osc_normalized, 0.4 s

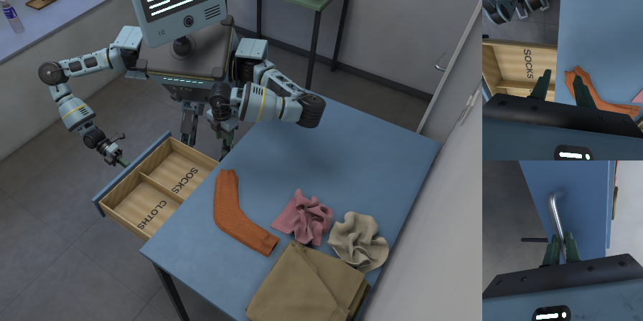R 414 -213 703, 34 86 -38, 15 36 92, 12. L 371 200 930, 1 0 -100, 50 87 0, 42. Base. Camera 1282 487 1962, -62 -15 -77, -21 98 -3

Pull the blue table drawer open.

[-0.001, -0.004, 0.000, 0.000, 0.000, 0.000, 0.42, 0.000, 0.000, 0.000, 0.000, 0.000, 0.000, 0.23, 0.000, 0.000, 0.000]
